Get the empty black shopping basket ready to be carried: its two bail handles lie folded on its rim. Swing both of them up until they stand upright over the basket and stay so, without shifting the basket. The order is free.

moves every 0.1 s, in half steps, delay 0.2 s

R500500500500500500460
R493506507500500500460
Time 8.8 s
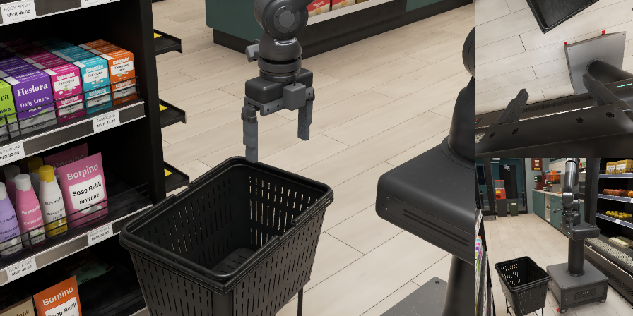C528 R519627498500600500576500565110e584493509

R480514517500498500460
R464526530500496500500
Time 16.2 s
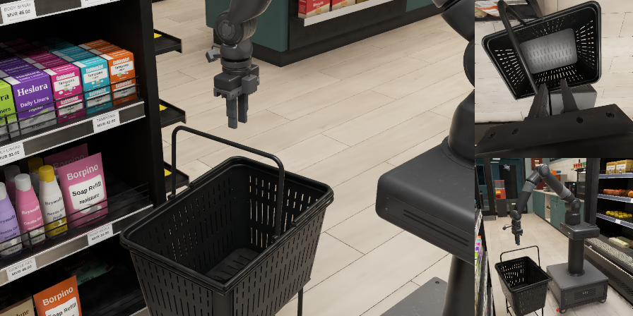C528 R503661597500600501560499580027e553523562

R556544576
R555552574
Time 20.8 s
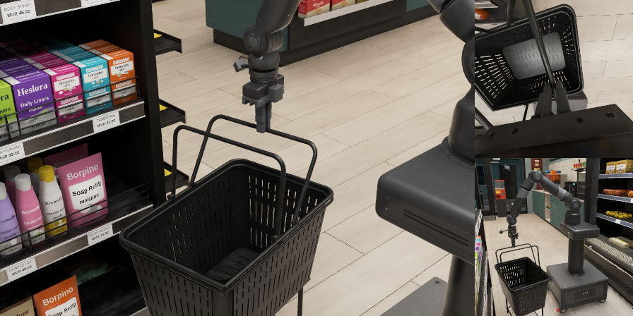C528 R516674614500600500560500580011e557531577

R447488428
R459496447
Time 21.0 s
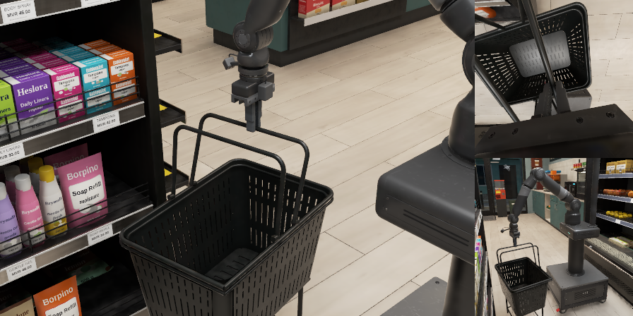C528 R510670605500600500560500580011e555528571

R471500462498500500510
R482502478
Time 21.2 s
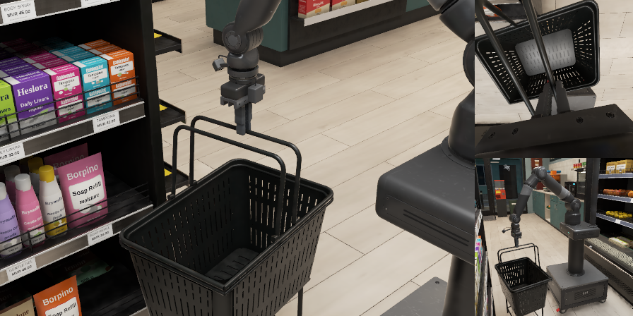C528 R504668598500600500560500580011e551527566

R490502488
R497500495
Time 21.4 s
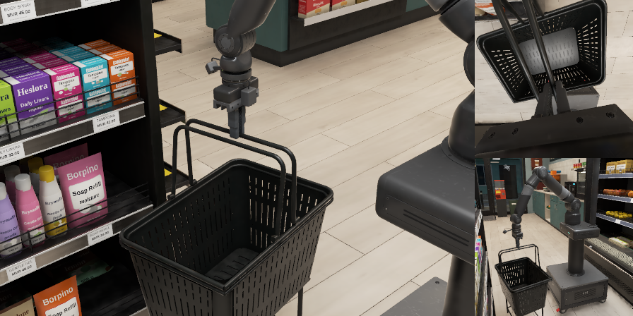C528 R501668594500600500560500580011e550527563

hold
R500500500
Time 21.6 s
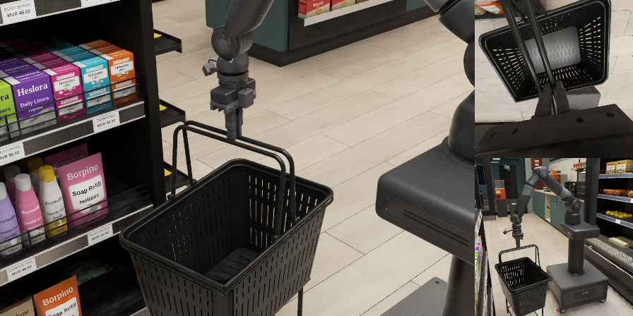C528 R500668592500600500560500580013e549527563

hold
hold
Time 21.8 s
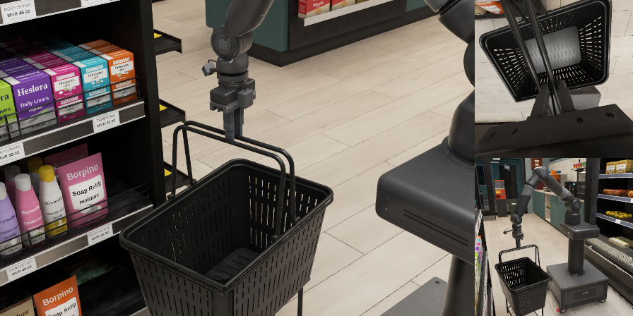C528 R500668592500600500560500580021e549527563

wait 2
R500482500
R500462500
R500440500
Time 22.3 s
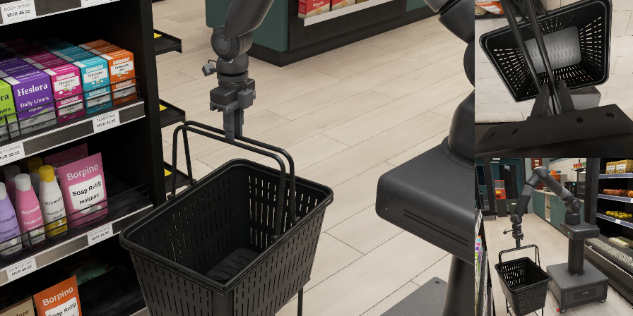C528 R500668592500600500560500580021e549527563

R500426498500500500540
R500412498500500500540
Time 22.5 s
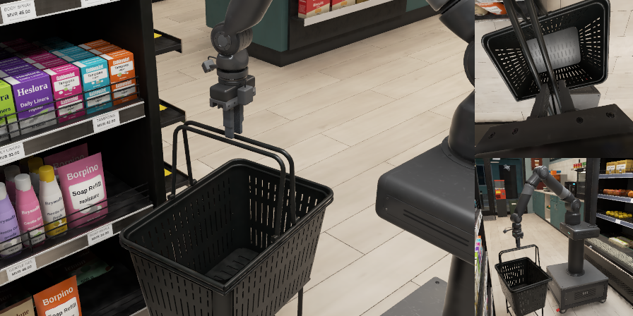C528 R500665592500600500560500580021e550525562

R500406500500500500540
R500416500500500500540
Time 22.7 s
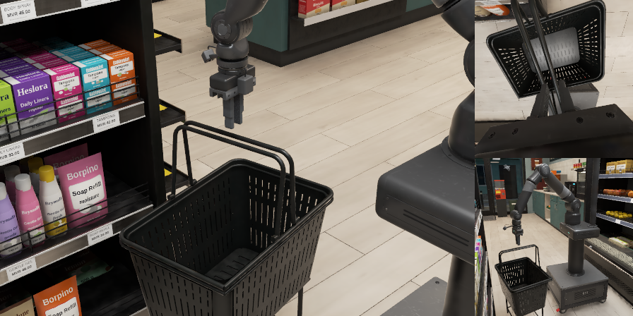C528 R500658592500600500560500580021e553521560

R500430500500500500540
R500452500500500500540
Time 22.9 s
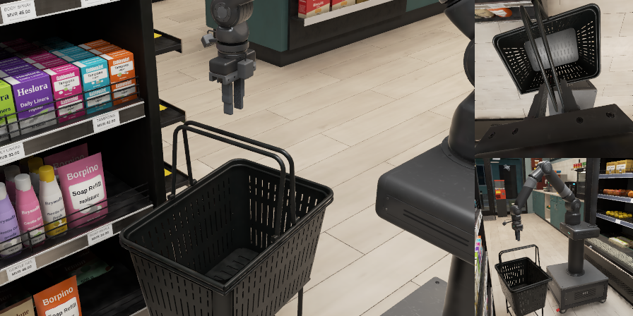C528 R500649592500600500560500580032e558516557

R500468500500500500540
R500484500500500500540
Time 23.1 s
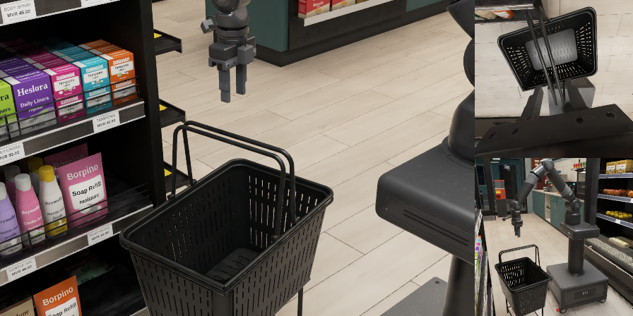C528 R500641592500600500560500580050e561512555

R500494500500500500540
R500500500500500500533
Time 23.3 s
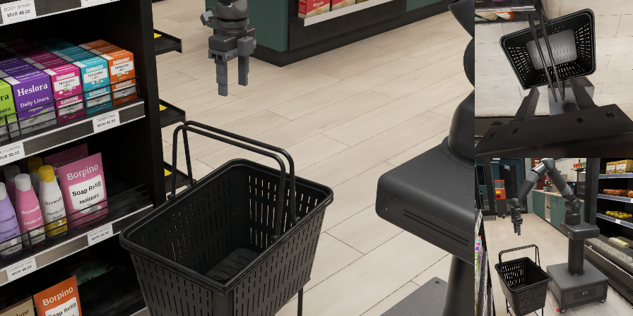C528 R500638592500600500560500580068e563511554

hold
hold
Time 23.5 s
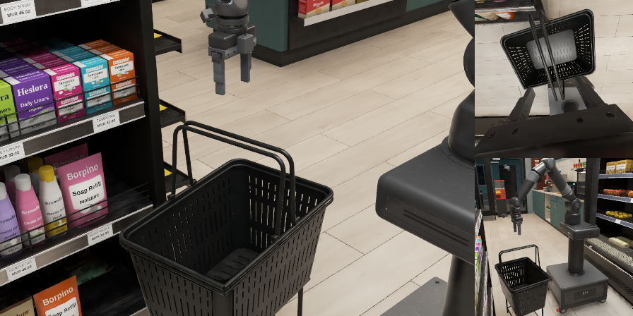C528 R500637592500600500560500580086e563510553

hold
hold
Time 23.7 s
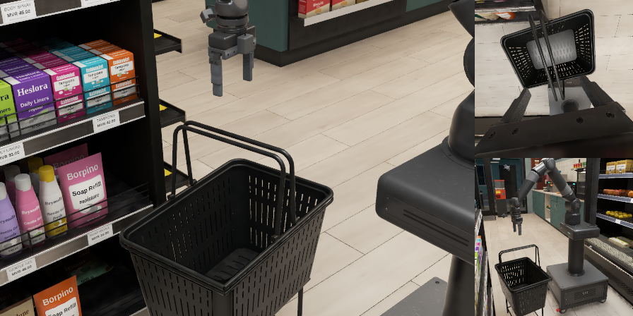C528 R500637592500600500560500580104e563510553

hold
hold
